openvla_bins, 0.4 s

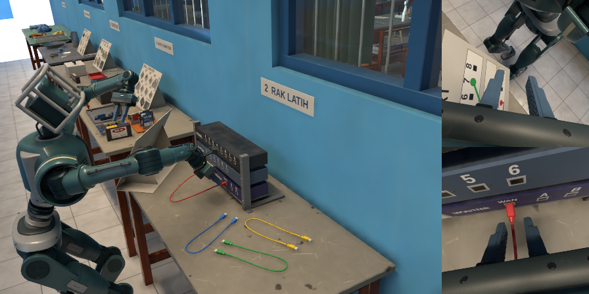R -18 147 1815, 54 61 58, 50 32 -80, 26. L -469 -129 1926, -21 95 -22, -91 -12 39, 34. Base. Camera 1742, -7 -91 -41

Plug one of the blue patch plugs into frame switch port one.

128 158 60 127 92 111 61 128 128 128 128 128 128 78 128 128 128
